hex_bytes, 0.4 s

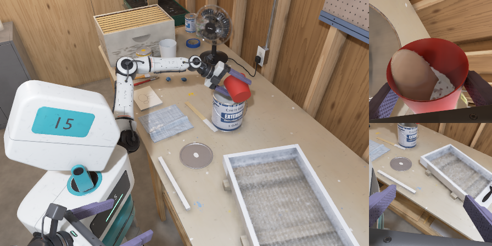R -157 629 331, 54 56 63, 78 -4 -63, 128. L 246 786 1059, 86 49 -12, 48 -87 -14, 97. Camera 1057, -2 68 73, 100 3 0

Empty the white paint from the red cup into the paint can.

8008008008008008000008FF7FF7E466F7D34D0562
